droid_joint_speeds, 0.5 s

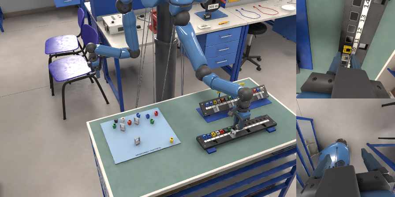R joints 44 -13 124 0 -111 -19, 271 -400 -7, 0 0 -100, -42 -91 0, 94. L joints 66 37 67 0 -104 79, 307 734 50, 0 0 -100, 57 82 0, 32. Torso joints 697. Base. Camera 1507 953 1148, -64 -45 -62, -56 83 -3

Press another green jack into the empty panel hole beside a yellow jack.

[0.00, 0.00, 0.00, 0.00, 0.00, 0.00, 0.00, -0.04, -0.04, 0.23, 0.00, -0.16, -0.02, 0.66, 0.000, 0.000, 0.000, 0.000]
